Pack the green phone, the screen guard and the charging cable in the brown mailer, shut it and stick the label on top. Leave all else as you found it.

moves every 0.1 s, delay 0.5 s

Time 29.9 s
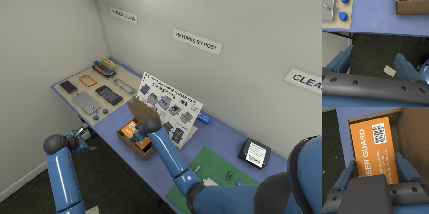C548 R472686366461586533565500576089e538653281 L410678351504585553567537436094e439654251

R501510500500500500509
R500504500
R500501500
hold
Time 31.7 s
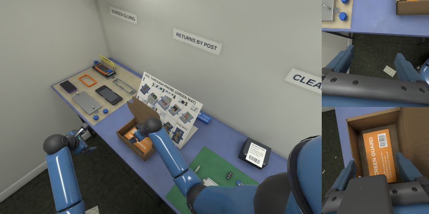C548 R471684364461586533565500576094e538653281 L410678351504585553567537435094e439654251

R555496475
R560500488
R562503497500501499500
R561504505
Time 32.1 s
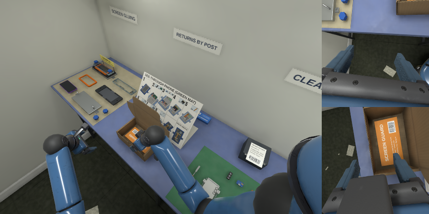C548 R477675346461586534565500576074e544656271 L410678351504585553567537435094e439654251

R561505512500501500500
R560506519
R559507524
R557507529
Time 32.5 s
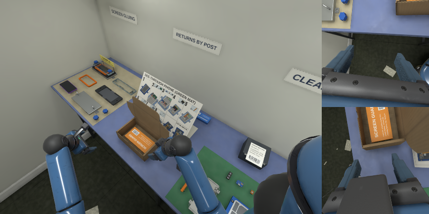C548 R504674337461586534566500575074e557656250 L410678351504585553567537435094e439654251

R555507533500501499500
R553507536
R551508539
R548508542500501500500
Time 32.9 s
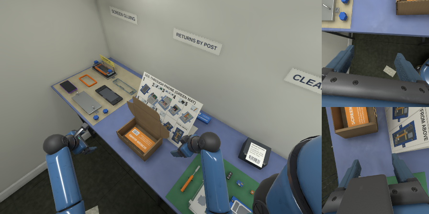C548 R527675343461586534566500575074e554656248 L410678351504585553567537436094e439654251

R546509545
R543510547
R539511549501502499500
R535513552
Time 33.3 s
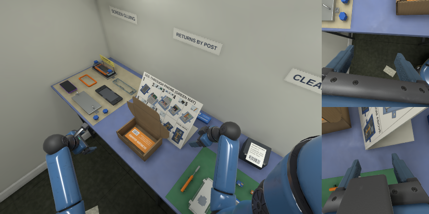C548 R553679359461586534566500575074e555656267 L410678351504585553567537435094e439654251

R529516553
R519522552
R509526549
R499525536
